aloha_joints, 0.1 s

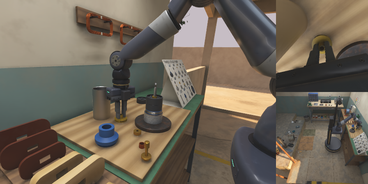R joints -6 51 74 0 55 -154, 578 59 37, -1 0 -100, -34 -94 0, 17. Torso joints 492. Base. Camera 237 497 281, 50 -83 -25, -85 -52 4
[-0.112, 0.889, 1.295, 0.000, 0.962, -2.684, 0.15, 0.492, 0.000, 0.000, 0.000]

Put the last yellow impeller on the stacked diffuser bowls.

[-0.111, 0.851, 1.287, 0.000, 1.008, -2.685, 0.08, 0.492, 0.000, 0.000, 0.000]
